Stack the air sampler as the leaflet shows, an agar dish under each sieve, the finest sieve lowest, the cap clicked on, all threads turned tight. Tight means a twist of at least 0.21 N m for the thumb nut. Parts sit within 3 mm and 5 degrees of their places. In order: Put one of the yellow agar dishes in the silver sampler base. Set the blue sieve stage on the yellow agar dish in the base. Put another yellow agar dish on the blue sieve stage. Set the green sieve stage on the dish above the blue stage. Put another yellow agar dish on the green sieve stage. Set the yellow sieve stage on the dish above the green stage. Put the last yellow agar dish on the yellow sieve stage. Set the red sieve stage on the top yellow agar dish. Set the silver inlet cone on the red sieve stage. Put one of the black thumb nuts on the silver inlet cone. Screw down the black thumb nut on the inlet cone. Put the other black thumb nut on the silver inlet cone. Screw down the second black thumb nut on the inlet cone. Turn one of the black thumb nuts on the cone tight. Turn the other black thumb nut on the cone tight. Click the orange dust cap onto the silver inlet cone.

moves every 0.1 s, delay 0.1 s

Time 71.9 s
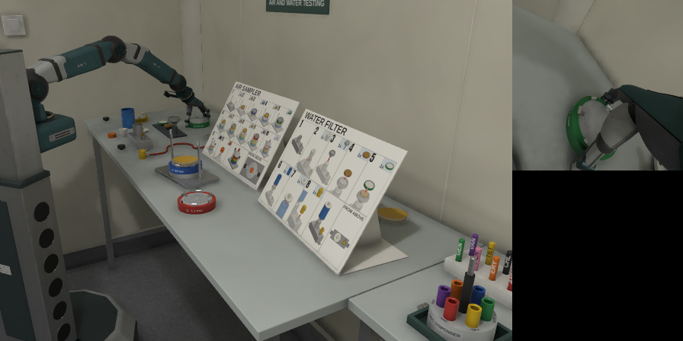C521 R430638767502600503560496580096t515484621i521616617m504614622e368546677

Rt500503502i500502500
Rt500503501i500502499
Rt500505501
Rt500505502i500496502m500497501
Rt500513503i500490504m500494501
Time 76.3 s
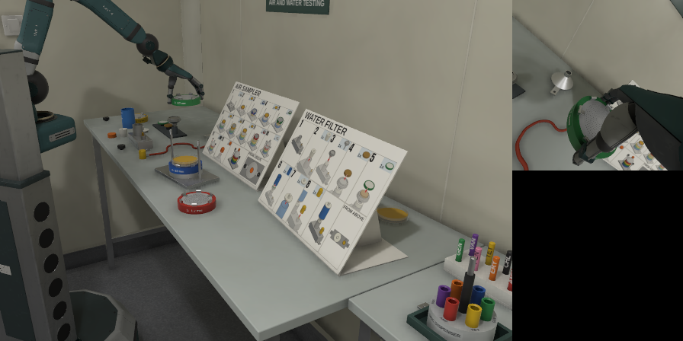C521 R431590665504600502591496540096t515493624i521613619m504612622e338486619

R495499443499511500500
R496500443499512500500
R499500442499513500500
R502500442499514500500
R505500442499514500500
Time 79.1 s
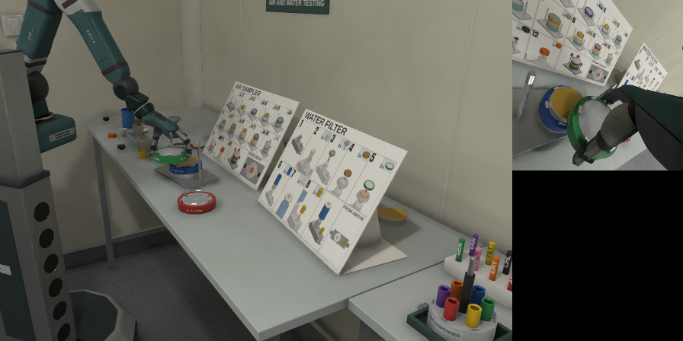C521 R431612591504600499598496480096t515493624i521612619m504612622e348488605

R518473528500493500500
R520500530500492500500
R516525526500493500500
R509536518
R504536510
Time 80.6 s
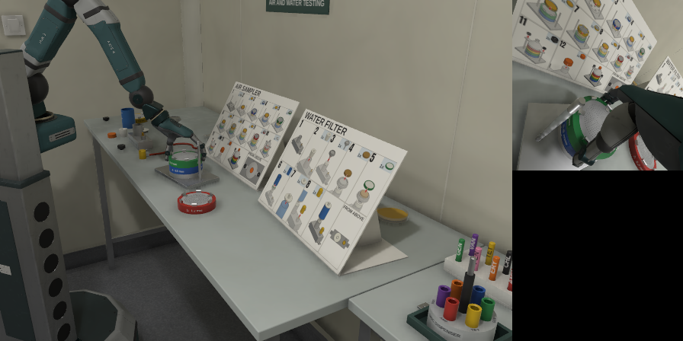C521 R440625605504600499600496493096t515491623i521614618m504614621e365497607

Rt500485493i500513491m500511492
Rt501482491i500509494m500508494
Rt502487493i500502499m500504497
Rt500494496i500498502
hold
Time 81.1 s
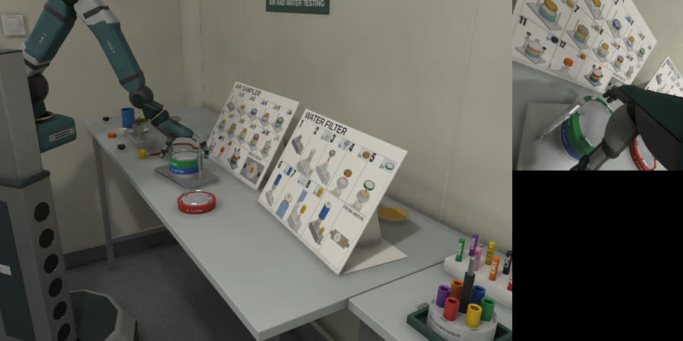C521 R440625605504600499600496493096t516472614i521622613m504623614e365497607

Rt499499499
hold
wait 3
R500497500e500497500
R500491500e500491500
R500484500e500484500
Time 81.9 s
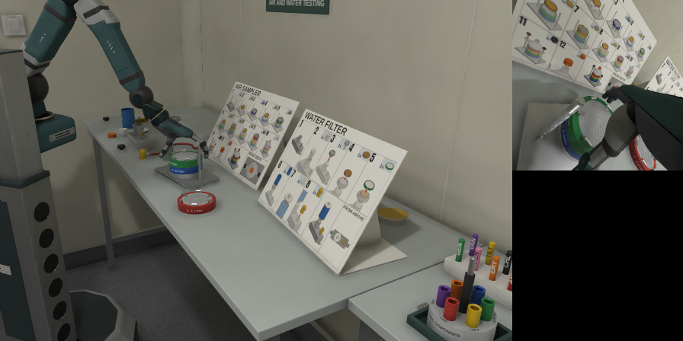C521 R440624605504600499600496493096t515471613i521622613m504623615e365495607

R500478500e499479500
R500473500e496476500
R500474500e496476500
R499478500e499478500
R500480500e501479500
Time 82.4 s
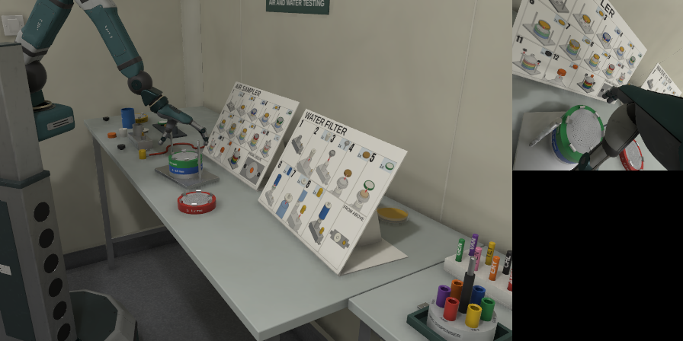C521 R440612605504600499600496493096t515471613i521622613m504623615e364483607

R500480500e501479500
R500479500e500479500
R500479500e500479500
R500480500e501479500
R500480500e501479500
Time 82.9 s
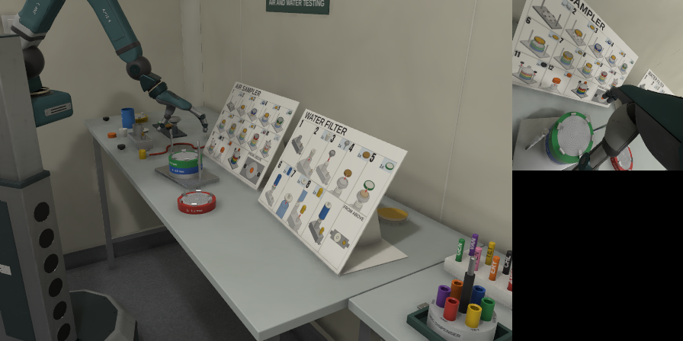C521 R440600605504600499600496493096t515471613i521622613m504623615e364472607

R500478500e499478500
R500478500e499479500
R500480500e500480500
R500484500e503482500
R500489500e506485500
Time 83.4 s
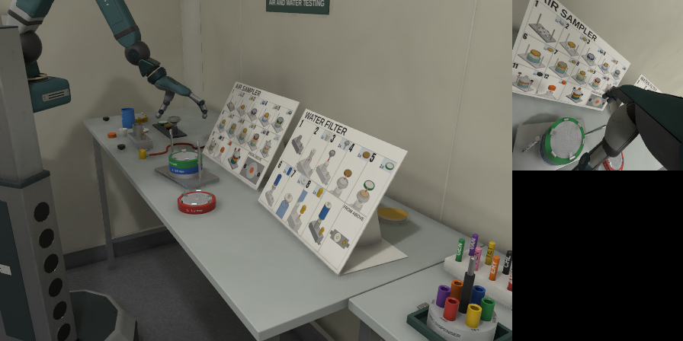C521 R440590605504600499600496493096t515471613i521622613m504623615e364461607

hold
hold
hold
hold
hold
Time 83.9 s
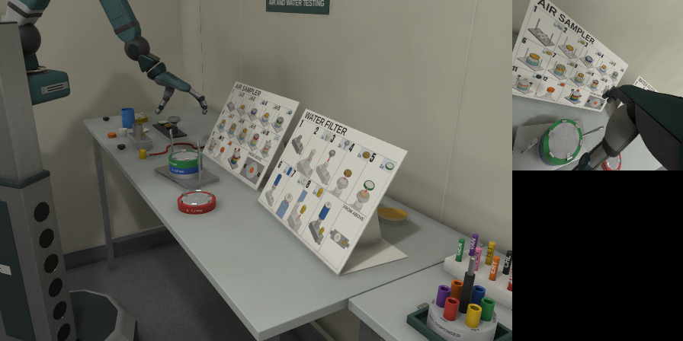C521 R440588605504600499600496493096t515471613i521622613m504623615e365460607

B500500499
B497500492
B491500481
B485500470
B480501462
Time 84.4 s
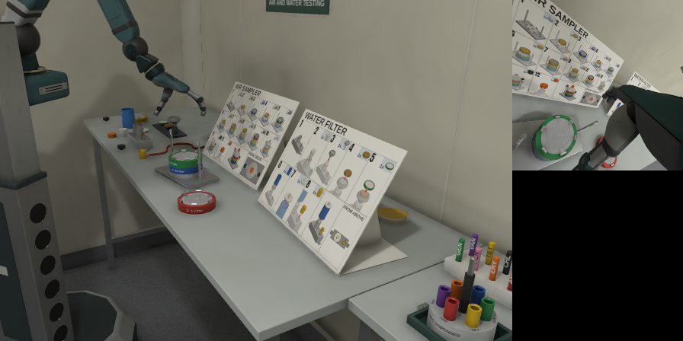C521 R439588594504600499599496487096t515471613i521622613m504623615e365460601

R500499499 B476501452
B472501445
R499499499 B469501439
B467501433
R499500499500501500500 B466501429
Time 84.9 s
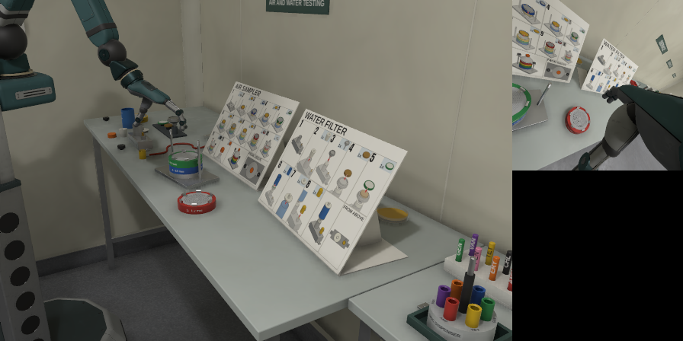C521 R427588551503600498593496464096t515471613i521622613m504623615e357459575

B465502427
B466502428
R500499500500500500500 B469501432
B472501439
B475501445
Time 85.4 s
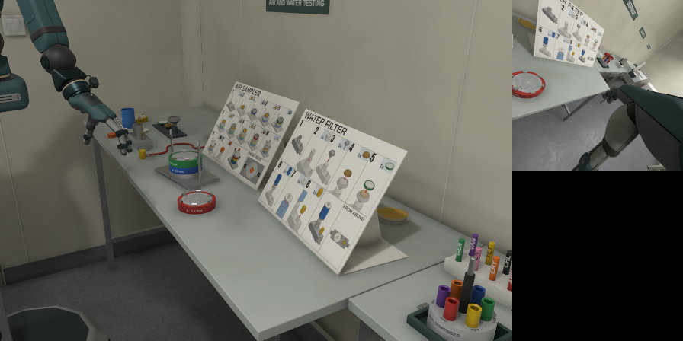C521 R403588507503600497580496440096t515471613i521622613m504623615e341459549

B479500455
B485500466
R500500501 B490500477
B496500487
R501500501 B504500490
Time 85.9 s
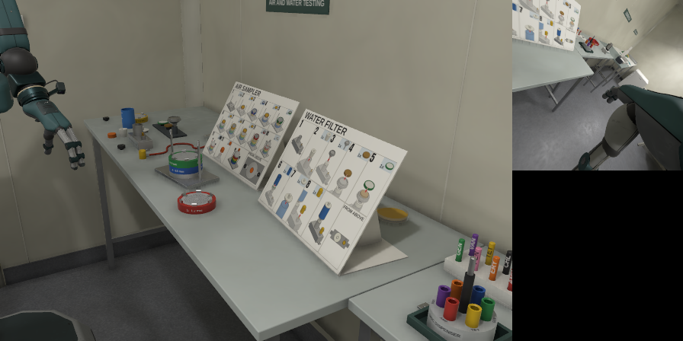C521 R389588491503600497573496432096t515471613i521622613m504623615e333459539

B514499482
B525499468
R501501500 B535498456
B544497446
B552496438
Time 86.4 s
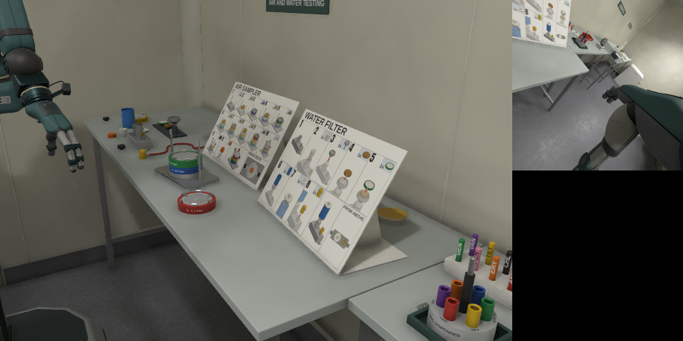C521 R393588487502600497565496424096t515471613i521622613m504623615e342460541

B559496432
R501500500 B564495427
R500500499 B567494423
B569494421
B569494423
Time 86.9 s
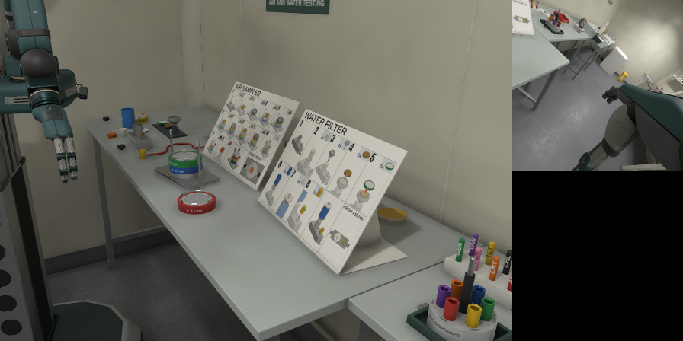C521 R399588474501600496542496409096t515471613i521622613m504623615e365459540

B567495426
B564495430
B559496435
B551496442
B543497452
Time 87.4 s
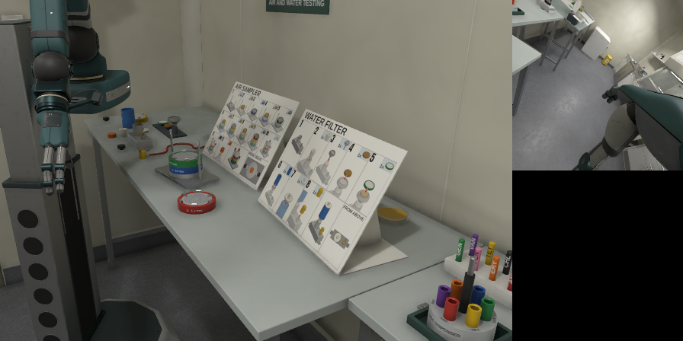C521 R402588461500600496517496402096t515471613i521622613m504623615e386459533

R499499500 B534498463
B525498475
R500500501 B514499486
hold
hold
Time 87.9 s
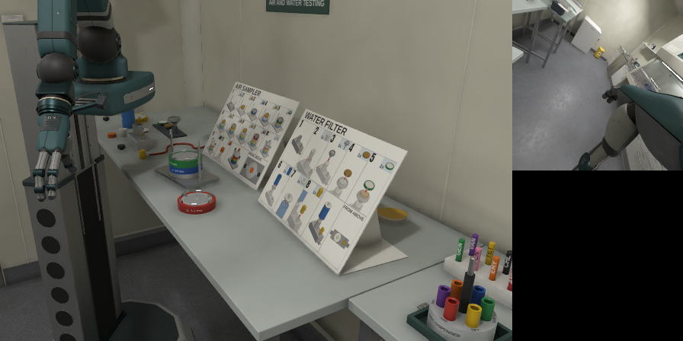C521 R404588456500600496509496400096t515471613i521622613m504623615e393459530

hold
R501500500
hold
hold
hold
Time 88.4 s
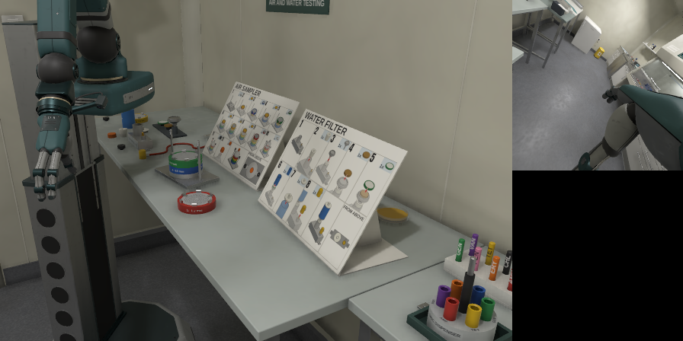C521 R403588456500600496509496400096t515471613i521622613m504623615e393459530

hold
hold
R512488503500497500500i500499501m500499501
R524477507500493501500t500501501i500498501
R537477513500489501500m500498501
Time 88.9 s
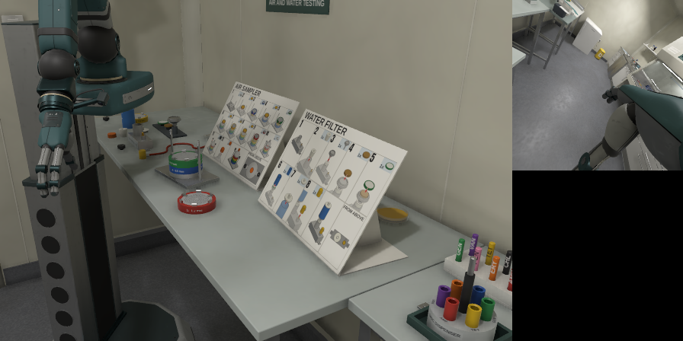C521 R407583458500600496513496401096t515472613i521621614m504622615e394457534

R547484517500487501500t500502501i500497501
R551489520500486501500t500509505i500493504m500495502
R552492523501486501500t500502501i500502499m501500500
R552494527501486500500t500504502i500499501m500498501
R551495529500485500500t500498499i500501500m500499501
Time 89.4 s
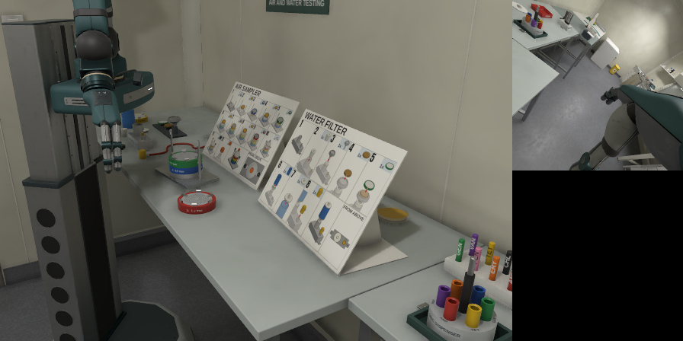C521 R432577468498600496538497407096t515477617i521619615m504619616e401453544

R551495530500485501500t500502501i500498501m500499501
R550494531500485501500t500498500i500499502m500499502
R551495531500485500500t500502501i500500501m500501500
R552495531500485500500t500508503i500496502m500497501
R552494530500485501500t500501500i500498501m500499500
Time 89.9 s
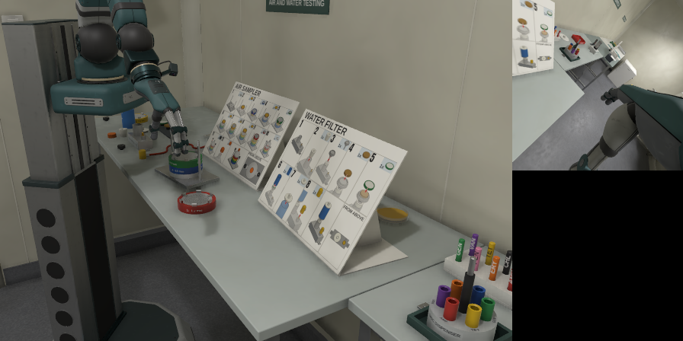C521 R457574483498600495562497421096t515480618i521616618m504618618e407452550

R552494530500485501500t500503501i500496502m500498501
R551495530500485500500t500496499i500500501m500499502
R551495531500486500500t500499500m500501500
R551495531500486500500t500507503i500495502m500497501
R550495532500486500500t500501500i500497501m500499500
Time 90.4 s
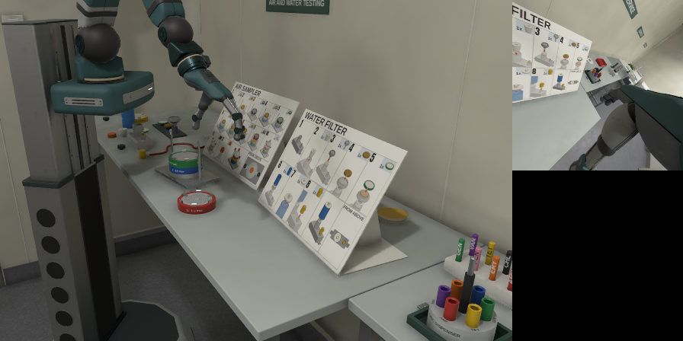C521 R482571498498600493580498440096t515481619i521613620m504616619e415452554

R549496534500486500500t500505501i500495502m500497501
R548495536500487500500t500497499i500501500m500501500
R547495537500487500500t500506502i500496502m500498501
R546496538499487500500t500498500i500501500m500501500
R545496539499487500500t500505502i500495502m500497502
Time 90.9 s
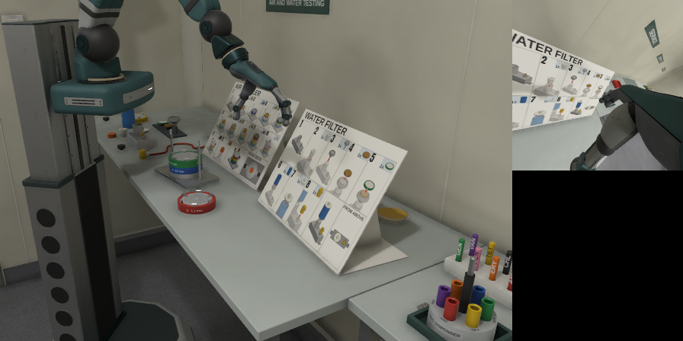C521 R506568515498600492592498462096t515486621i521609622m504614620e424455558

R543496540500488500500t500498500i500501500m500497503
R541496542500488500500t500501500i500499500m500499500
R540496543499488500500t500507502i500495502m500498500
R538496544499488500500t500500501i500499500m500499500
R537496545500489500500t500505502i500497501m500496502
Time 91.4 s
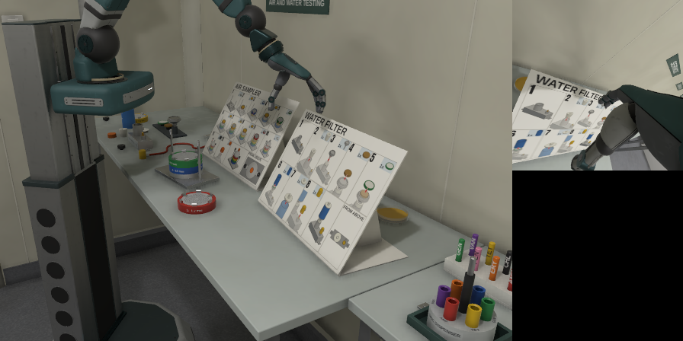C521 R528566536499599490599499483096t515489622i521605623m504611622e433459563

R535496546500489500500t500497499i500503499m500502500
R533496547499489500500t500505501i500497501m500499500
R531497548499489500500t500497500i500501501m500498502
R529496548499490500500t500503501m500498501
R525496545500491500500t500497500m500498502
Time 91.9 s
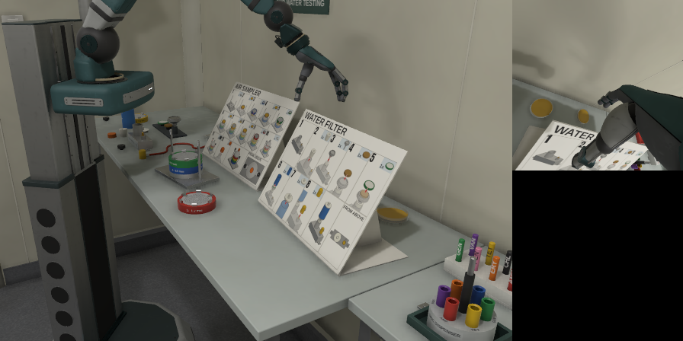C521 R545564560500599488600500503096t515489623i521607624m504609624e442464570

R521497541500492500500t500503501i500496501m500499500
R517498534500493499500t500498500i500499500m500498502
R513498526500495499500i500501500m500498501
R507499515500497500500
R502499507i500504499
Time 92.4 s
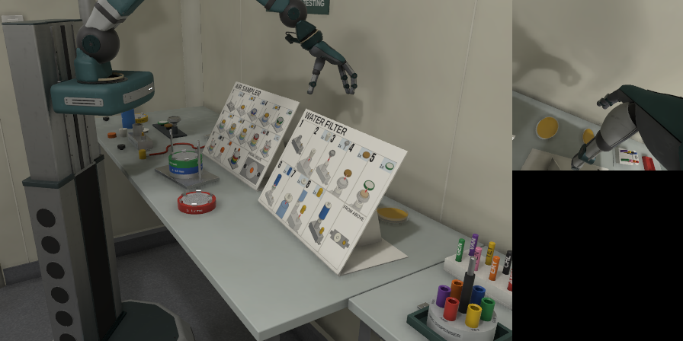C521 R553563575501599488599500514096t515488623i521604625m504607625e447468575

hold
hold
hold
Rm500493500
Ri497501499m500467495
Ri495501499m501445473
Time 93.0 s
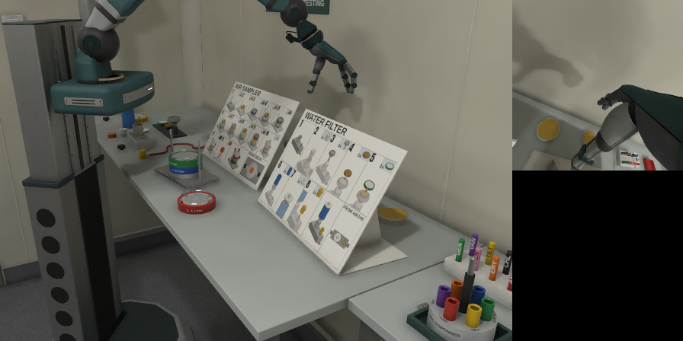C521 R553563575501599488599500514096t515488623i520604625m504594625e447468576

Rm502450457
Rm502473461
hold
Rm500497492
Rm500500494
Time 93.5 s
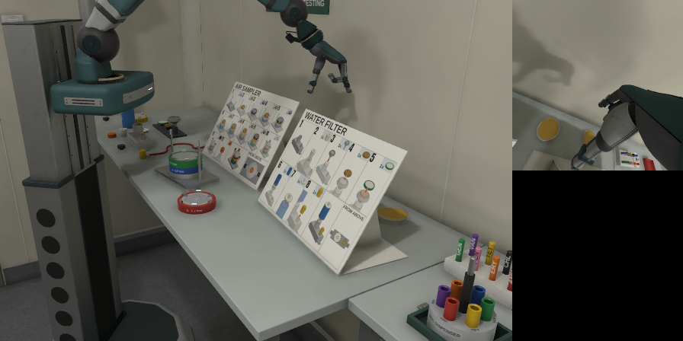C521 R553563575501599488599500514070t515488623i516602625m506543578e447468576

R501503500m500500496
R504514501
R508526502499499502500
R511536504499498503500
R512540505499498502500
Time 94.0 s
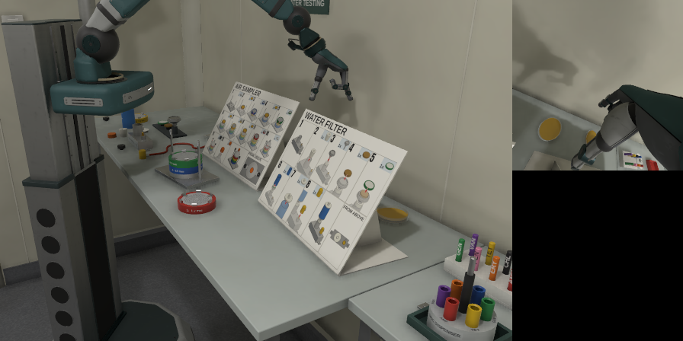C521 R556572576499599487599503516070t515488623i516602625m506543574e453474576

R511541506499498502500
R511541506499498502500
R511542506499498503500
R511542506499498502500
R510541505499498502500
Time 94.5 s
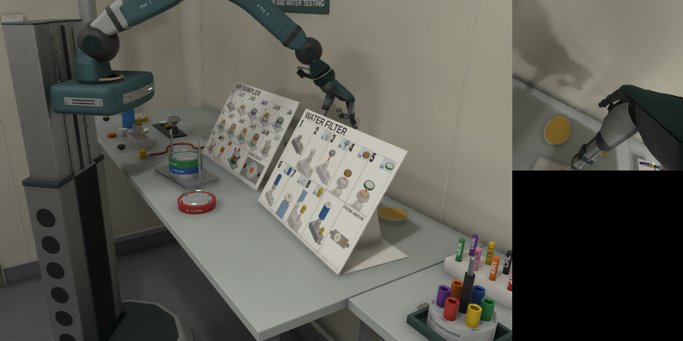C521 R562595579494599486598508519070t515488623i516602625m506543574e464490577

R509541505499497502500
R508539504499497501500
R506537504498497500500
R503531503498496500500
R501526501498497499500
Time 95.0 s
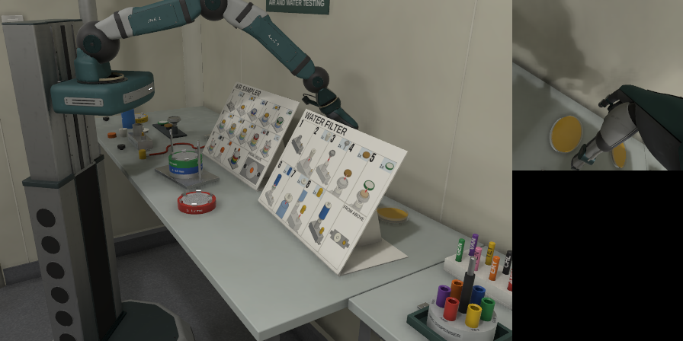C521 R565615581493598482596512525070t515488623i516602625m506543574e471507578

R500519500499498499500
R500515500499498499500
R500513501499498499500
R499513501499498499500
R499513500499498499500
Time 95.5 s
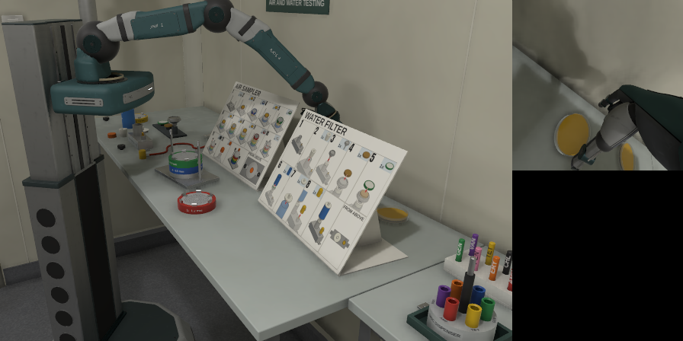C521 R565623581495598480595511528070t515488623i516602625m506543574e473513579

R499512499
R499507499499499499500
hold
hold
hold
hold
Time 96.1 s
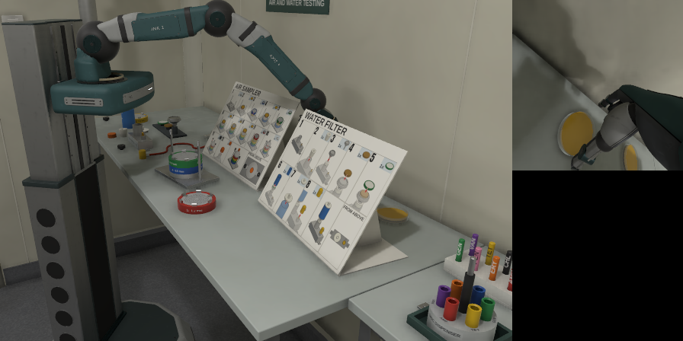C521 R565626581496598479595510530070t515488623i516602625m506543574e473515579

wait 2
R500505500500500499500
R499509500500499498500
R498512499499499498500
R498511498499499498500
R497511497499499497500
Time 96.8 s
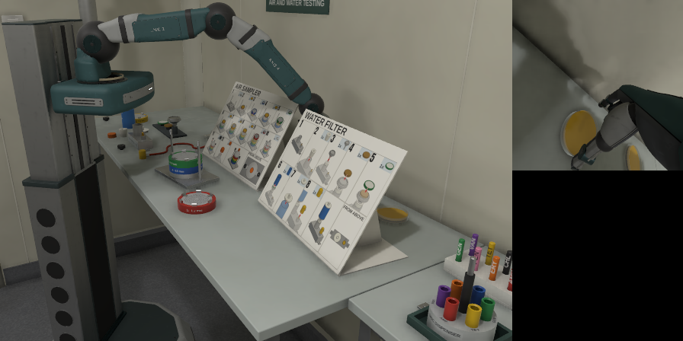C521 R565631581499598478595508531070t515488623i516602625m506543574e473517578

R497510497500500496500
R498509497500500496500
R498509497500500497500
R499509496500500497500
R499508496500501497500
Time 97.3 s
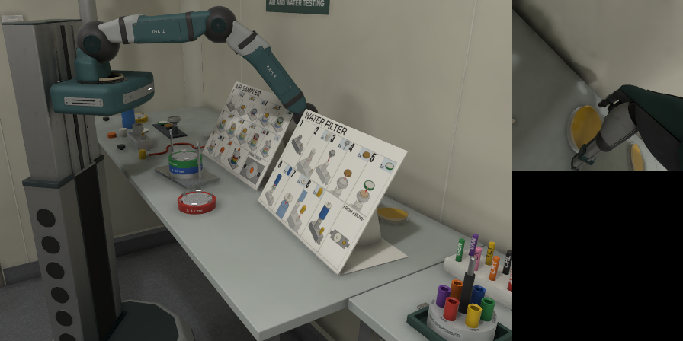C521 R564636579505597478595502531070t515488623i516602625m506543574e474520578

R499504497500500498500
R499501499500500499500
hold
hold
Rt500504501i499495500
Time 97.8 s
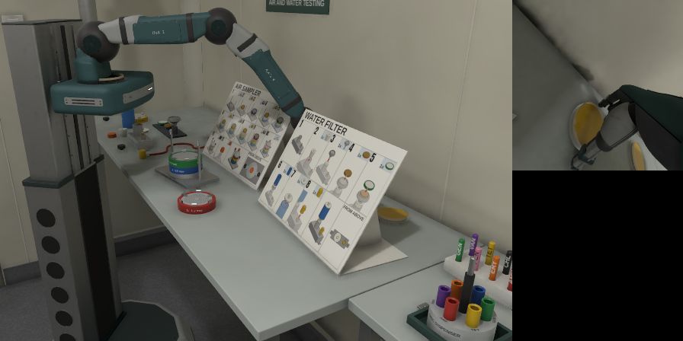C521 R563637578507597478595500530070t515488623i516602625m506543574e474520577

hold
Rt500508501
Rt500507501i500502499
Rt500506500
Rt500501500i500507498
